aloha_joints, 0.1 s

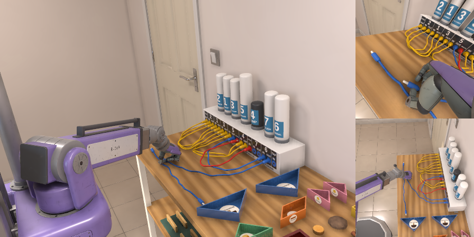R joints -37 72 42 0 -37 28, 519 391 -3, -16 24 -96, 96 25 -10, 6, tips 18 29 104, 18 65 104, 6 36 86, -9 31 79, -18 32 70. Torso joints 707. Base. Camera 21 -888 767, 38 84 -38, 89 -45 -11
[-0.645, 1.258, 0.042, 0.007, -0.651, 0.493, 0.07, 0.018, 0.029, 0.104, 0.018, 0.065, 0.104, 0.006, 0.036, 0.086, -0.009, 0.031, 0.079, -0.018, 0.032, 0.070, 0.707, 0.000, 0.000, 0.000]

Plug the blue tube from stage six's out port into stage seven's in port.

[-0.645, 1.257, 0.042, 0.007, -0.652, 0.494, 0.07, 0.018, 0.030, 0.104, 0.018, 0.065, 0.104, 0.006, 0.036, 0.086, -0.009, 0.031, 0.077, -0.018, 0.033, 0.070, 0.707, 0.000, 0.000, 0.000]
